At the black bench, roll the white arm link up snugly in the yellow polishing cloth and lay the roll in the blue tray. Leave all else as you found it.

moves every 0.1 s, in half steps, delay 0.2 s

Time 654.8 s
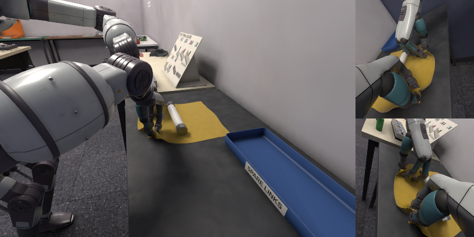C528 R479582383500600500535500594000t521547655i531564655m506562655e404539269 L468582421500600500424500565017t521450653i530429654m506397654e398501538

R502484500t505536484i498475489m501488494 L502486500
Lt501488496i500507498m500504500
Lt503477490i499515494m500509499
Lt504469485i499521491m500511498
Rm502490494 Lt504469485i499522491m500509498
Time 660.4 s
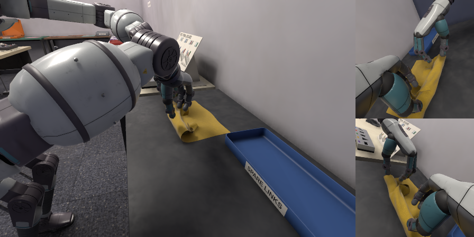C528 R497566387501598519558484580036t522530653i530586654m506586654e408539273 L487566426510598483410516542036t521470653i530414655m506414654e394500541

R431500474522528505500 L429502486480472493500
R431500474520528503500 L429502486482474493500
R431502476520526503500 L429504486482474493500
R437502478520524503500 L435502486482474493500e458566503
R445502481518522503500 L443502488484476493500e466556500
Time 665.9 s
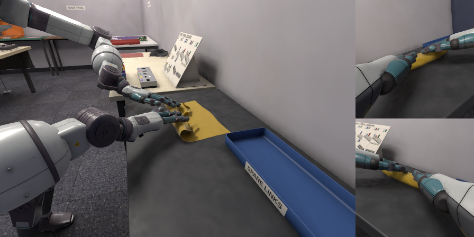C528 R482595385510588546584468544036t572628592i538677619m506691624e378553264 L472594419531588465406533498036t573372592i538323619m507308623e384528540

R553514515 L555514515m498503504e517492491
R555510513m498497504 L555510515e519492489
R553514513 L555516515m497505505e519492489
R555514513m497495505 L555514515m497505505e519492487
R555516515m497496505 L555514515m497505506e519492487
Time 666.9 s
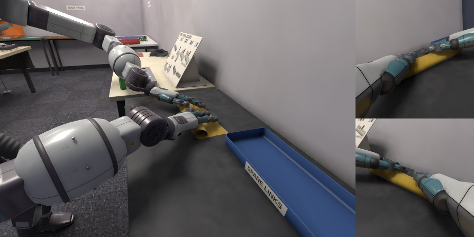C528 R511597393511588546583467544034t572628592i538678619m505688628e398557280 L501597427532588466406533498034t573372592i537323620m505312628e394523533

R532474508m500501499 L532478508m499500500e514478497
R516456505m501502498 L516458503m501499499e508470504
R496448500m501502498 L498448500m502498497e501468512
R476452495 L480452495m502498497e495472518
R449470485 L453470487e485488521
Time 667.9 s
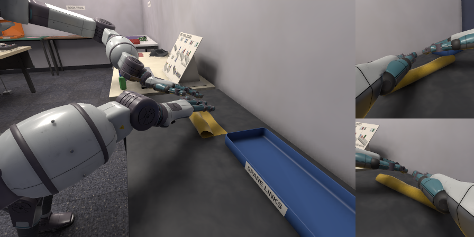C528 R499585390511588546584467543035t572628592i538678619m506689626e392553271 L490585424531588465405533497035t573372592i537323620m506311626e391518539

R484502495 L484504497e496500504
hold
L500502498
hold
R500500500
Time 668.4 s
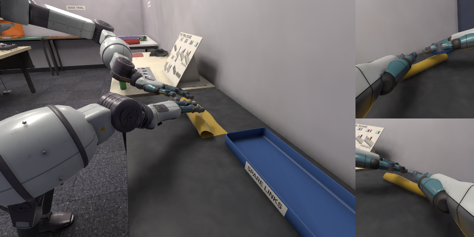C528 R494585388510588546584468544035t572628592i538678619m506689626e388551268 L485585423531588465405532497035t573372592i537323620m506311626e390518540

hold
R502506502 L502508502
R506516502 L504518502
R512530503 L508530502
R516540503 L514538503
R522538507 L522538505e503516490
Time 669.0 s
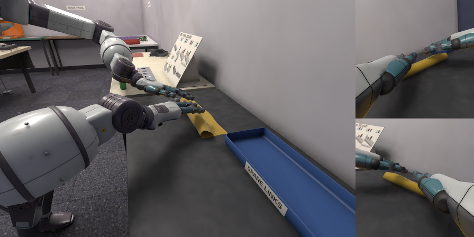C528 R494588389510588546584468544035t572628592i538678619m506689626e389553269 L485588423531588465405532498035t573372592i537323620m506311626e390521539

R531528510 L532528508e509506489
R543520511 L541520511e513502487
R549516513 L549516513m499502503e517498485
R555514515 L555514515e519494485
R557514514 L557514516m498503505e521492483
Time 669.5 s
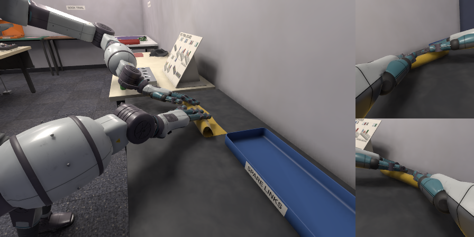C528 R504595391511588546584467544036t572628592i538678619m507691623e394556276 L495595425532588465406533498037t573372592i538322619m508308623e392523535

R557516516m498497504 L557516516m497505506e523492481
R557514516m498497504 L557516516m497505506e523492481
R557516516m498497504 L557520516m497506507e523494477
R557516516m498497504 L557518516m497505505e523494477
R555512515 L555516515m497505506e523492477
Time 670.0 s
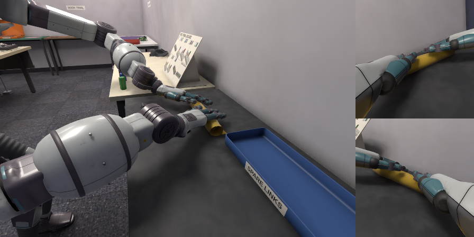C528 R520597395511588546584467544036t572628592i538678619m506690625e405556286 L511596429532588466406534498036t573372592i537323620m507309624e398520530

R553510515 L553512513e523492477
R545494513 L545496513e519484483
R532476508 L532480508m500501501e514476493
R518454503m501501499 L518454505m501499499e510464505
R504440498m501502498 L502438504m502497496e505456512
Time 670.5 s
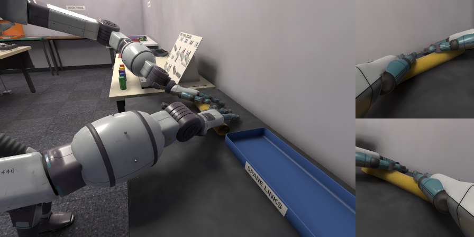C528 R532597398510588546584468544034t572628592i538678619m505688628e414555294 L522596432531589465405532498033t573372592i537323620m504314630e404516526

R494424494 L490426503e499446522
R485418487m501501499 L480420505m501498497e492442528
R477416483m501501498 L474416504e488440531
R475412478m500501498 L470412506e484438533
R477430483m500500499 L470430504e486446527
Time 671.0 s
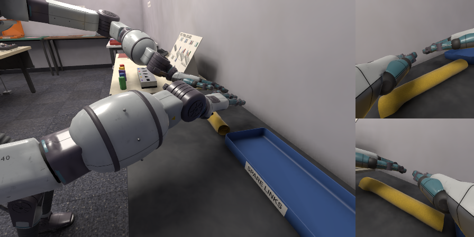C528 R531578396510588546584468543035t572628592i538678619m506690626e415548288 L521578434531588465405532497035t573372592i537323620m506311626e403502532

R485450487m500499500 L480450503e491460517
R490476493m500499501 L490476501e495476510
hold
L502500500
hold
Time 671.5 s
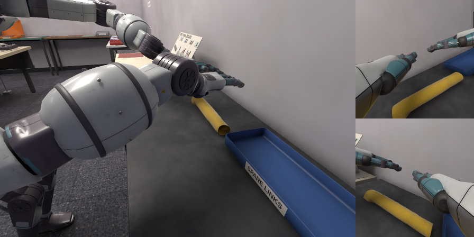C528 R526564393510588546584468543035t572628592i538678619m506689625e414544283 L515564434531588465405532497035t573372592i537323620m506311626e400494536

hold
Rt505497502i499497503m500499501
Rt524474516i497486514m500491509
Rt524439538i495473524m500474520
Rt494407554i494464526m500458524
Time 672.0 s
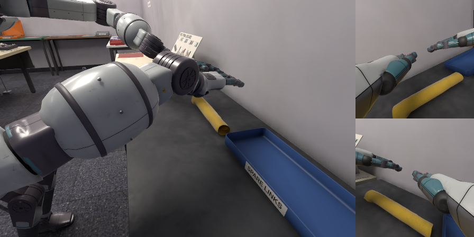C528 R526564393510588546584468544036t576625594i537675622m506688627e414544283 L515563434531588465405532497035t573372592i537323620m506311626e401493536

Rt441394544i495467519m499460517
Rt432424524m499473509
Rt449455502m500484503
Rt478480496
Rt490491497
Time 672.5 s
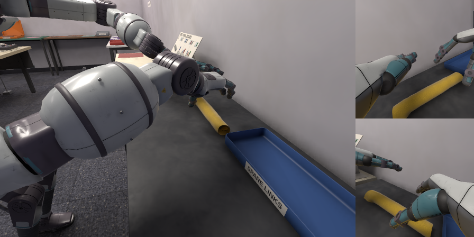C528 R526564393510588546584468544114t537499656i530631653m505637655e414544283 L515563434531588465405532497035t573372592i537323620m506311626e401493536

Rt496502500i500494501m500497499 L500500502
R502500504498502500500t498508501i500490502m500495500 L494500506
R503502510494504502500t500510501i500489501m500492500 L485500509
R503504524488506503500t500510500i500489500m500490500 L471500518
R504506534484510507500t500510500i500490500m500489500 L458500527
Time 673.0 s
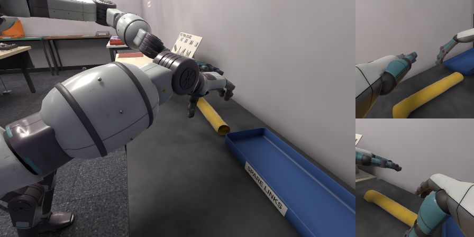C528 R527564393510589545585469543111t522493653i530622655m506627655e415544284 L514563435531588465405532497035t573372592i537323620m506311626e399494538

R505508542479512509500t500510500i500496500m500490500 L450500535
R509510545476514507500t500505500i500495500m500495500 L446500537e453496541
R509510545476514507500t500503500m500495500 L444500537e452496539
R509508545475514509500i500499500m500499500 L444502537e447496541
R507510545475514509500t500510500i500495500m500497500 L444502537e448496539
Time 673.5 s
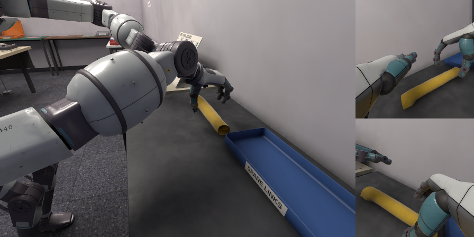C528 R528567403508596528591482538084t522506653i529610655m506613655e424544297 L502563443531588465405532497035t573372592i537323620m506311626e388494548

R507512547476514507500t500501500i500499500 L444502537e448494537
R507510545478514507500t500504500i500497500m500497500 L448500535
R508506539480512507500t500496500i500502500 L454500531
R506506526484510505500 L465502522
R505504516490506501500 L477500513
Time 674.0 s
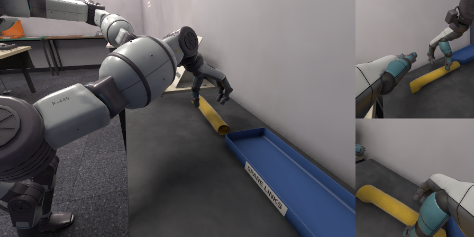C528 R530569414502600507596496528076t522511653i529606655m506609655e435542316 L487563453531588465405533497035t573372592i537323620m506311626e373494558

R502504508494502502500 L490500505
R500500502
hold
hold
R502518506t500501500i500499500m500499500
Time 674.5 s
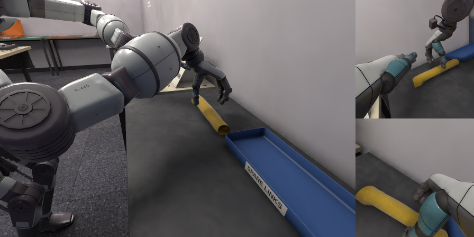C528 R531570416500600500597500524079t522508653i529608655m506608655e437541320 L483564456531588465405532497035t573372592i537323620m506311626e370494560

R501536512500502500500t500504500i500495500m500495500
R499552510
R500554506t500504500i500495500m500495500
R500538502t500504500i500495500m500495500e492510498
R500516500t500504500i500495500m500495500
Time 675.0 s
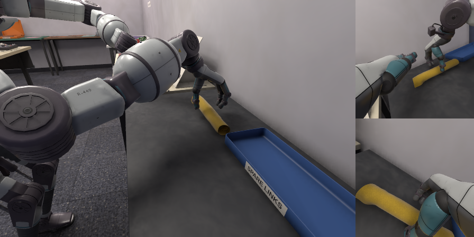C528 R531578418499600500597501524072t522512653i529604655m506604655e436545322 L483564456531588465405532497035t573372592i537323620m506311626e370494560

Rt500504500i500495500m500495500
Rt499504500i500495500m500495500
Rt499504500i501495500m500495500
Rt500504500i501495500m500495500
Rt500504500i500495500m500495500
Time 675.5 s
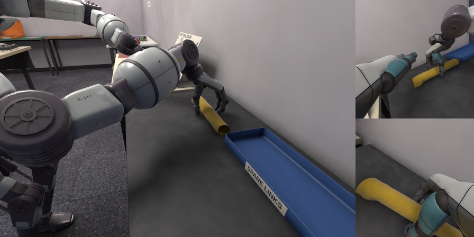C528 R531582418500600500597500524058t521517653i529596655m506596655e435545322 L483563456531588465405532497035t573372592i537323620m506311626e370494560

Rt500504500i500495500m500495500
Rt500505500i500495500m500495500
Rt500505500i500495500m500495500
Rt500505500i500495500m500495500
Rt500505500i500495500m500495500
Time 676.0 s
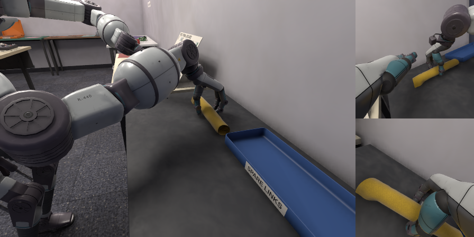C528 R531582418500600500597500524043t521524653i530588655m506588655e435545322 L483564456531588465405532497035t573372592i537323620m506311626e370494560

Rt500505500i500495500m500495500
Rt500505500i500495500m500495500
Rt500506500i500494500m500495500
Rt500503500i500494500m500494500
Rt500502499i500497499m500493499
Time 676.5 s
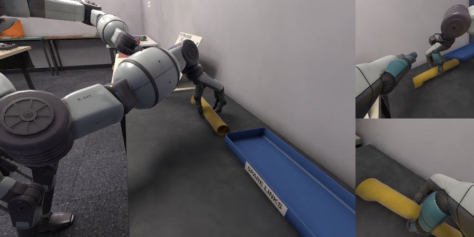C528 R531582418500600500597500524032t521528654i530581655m506581655e435545322 L483563456531588465405532497035t573372592i537323620m506311626e370494560

Rt500503499m500496499
Rt500513498i500493498m500496498
Rt501519496i500489497m500495497
R500498500t501524495i499486497m500493497
R500490500
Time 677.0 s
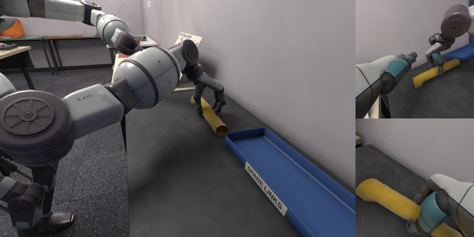C528 R531582418500600500597500524031t522527654i530579655m506579655e435545322 L483564456531588465405532497035t573372592i537323620m506311626e370494560

R500478500
R500460500i500486496
R502442498
R504434492500500498500
R507438484
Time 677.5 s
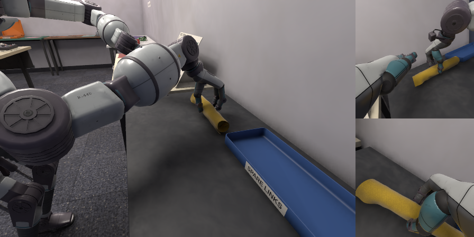C528 R531576418500600500597500524031t521528654i530579656m506579655e437542322 L483564456531588465405532497035t573372592i537323620m506311626e370494560

R518454463502500496500e506476472
R531470444502500494500
R539486424502498494500
R543494416502498492500
R545498413503500490500
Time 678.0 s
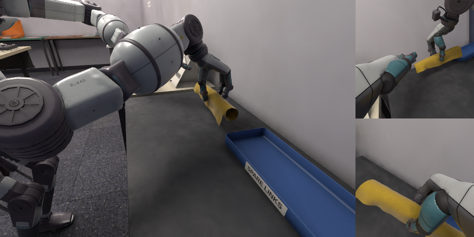C528 R536563409504600501597496524031t521528654i530579656m506579655e437537314 L483564456531588465405532497035t573372592i537323620m506311626e370494560

R545500413503500490500e483490447
R545500413502498492500e485486449
R546498411502498492500e483488455
R546498411503500490500e482490459
R545498413503500490500e484490461
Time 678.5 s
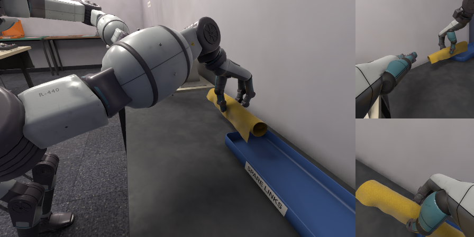C528 R550563383512599504596488525031t521528654i530579656m506579655e433535301 L483563456531588465405532497035t573372592i537323620m506311626e370494560

R545502413503498490500e486492467
R547498413503498490500e488490471
R545498413503500490500e490488473
R545500413503500490500e491490477
R545498413503500490500e493488480
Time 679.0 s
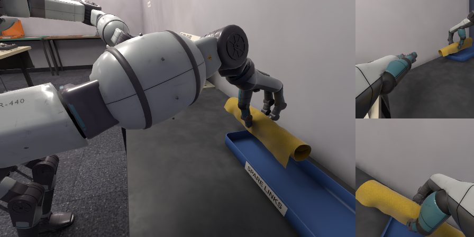C528 R562563361520598506594480526031t521528654i530579656m506579655e429532292 L483563456531588465405532497035t573372592i537323620m506311626e370494560

R545498415503498490500
R543498420501498490500
R536500428500500492500
R527500448502500494500
R516498467
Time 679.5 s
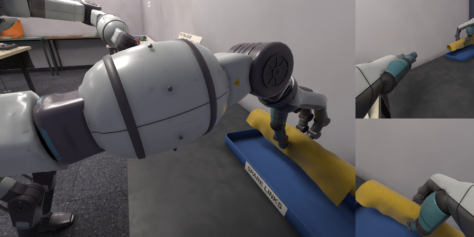C528 R574563338527596508592471527031t521528654i530579656m506579655e428529289 L483564456531588465405532497035t573372592i537323620m506311626e370494560

R507498486
R502498496498502498500
hold
hold
hold
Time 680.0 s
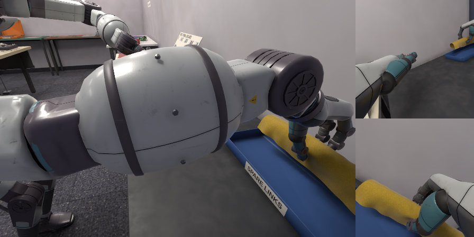C528 R577563332530595509591469526031t521528654i530579656m506579655e429529289 L483564456531588465405532497035t573372592i537323620m506311626e370494560

hold
hold
hold
hold
R500500500
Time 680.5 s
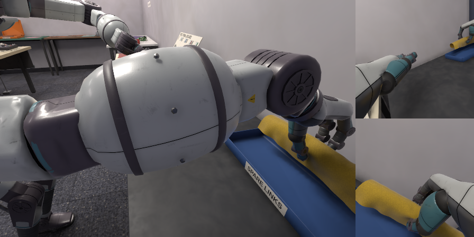C528 R577563332530595508591469526031t521528654i530579656m506579655e429529289 L483564456531588465405532497035t573372592i537323620m506311626e370494560

R498508498
R496520498500500496500
R494534496502500494500
R492544496502500494500
R488542493
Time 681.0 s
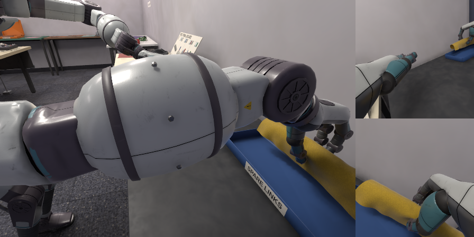C528 R577567331532594509591467526031t521528654i530579656m506579655e427531288 L483564456531588465405532497035t573372592i537323620m506311626e370494560

R484538493
R478530493500500502500
R474524494500498504500
R476518495498498508500
R480516493495500514500
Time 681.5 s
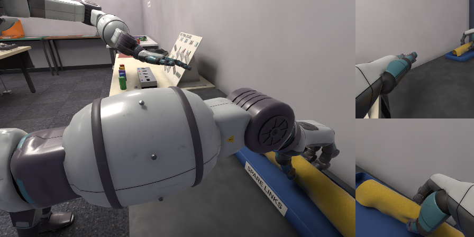C528 R572577330532594509590466526031t521528654i530579656m506579655e422535285 L483564456531588465405532497035t573372592i537323620m506311626e370494560

R488512495495500520500
R496508500493500522500
R498506502493500520500
R500502502495500514500
hold
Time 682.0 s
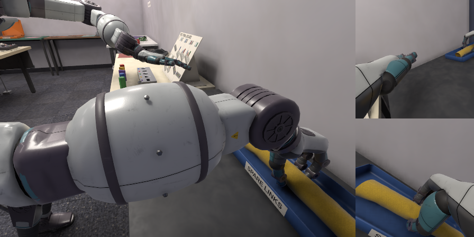C528 R569580329517599505595483528031t521528654i530579656m506579655e426532287 L483564456531588465405532497035t573372592i537323620m506311626e370494560

R500500498500500502500
R498500498
hold
hold
R502500500t502521495i500488496m500494497
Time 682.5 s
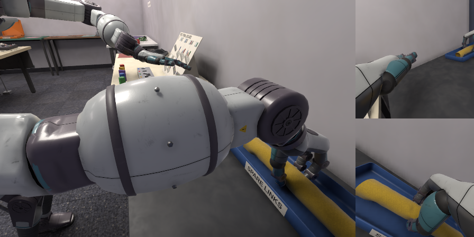C528 R568580329514599504595486528031t521528654i530579656m506579655e427532288 L483564456531588465405532497035t573372592i537323620m506311626e370494560

Rt501509498i500500499m500503499
Rt500495499i500514499m500515499
Rt500488499i500519499m500518499
R502498500t500486500i500517499m500515500
R502498500t500492500i500508500m500507500
R502496502m500502500
